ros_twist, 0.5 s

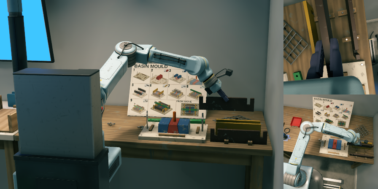R 427 -527 183, 1 -66 -75, -100 0 -1, 11. Base. Camera -1351 -539 631, 95 21 -24, 21 -98 -2

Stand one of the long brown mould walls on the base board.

twist: {linear: {x: 0.083, y: 0.226, z: -0.006}, angular: {x: 0.00, y: 0.00, z: 0.00}}
gripper: {position: 0.000}
cmd_vel: {linear: {x: 0.000, y: 0.000}, angular: {z: 0.000}}
